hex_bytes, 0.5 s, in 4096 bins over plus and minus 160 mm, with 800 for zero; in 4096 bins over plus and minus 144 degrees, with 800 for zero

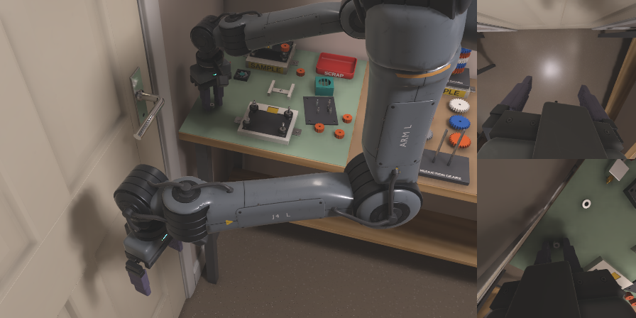R -71 834 1004, 0 100 0, 84 0 54, 27. L -146 782 475, 0 100 0, 47 0 88, 94. Base. Camera 852, 0 72 69, 100 0 0

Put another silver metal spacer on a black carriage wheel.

8017FB804800800800FBD800800800800800800000800800800
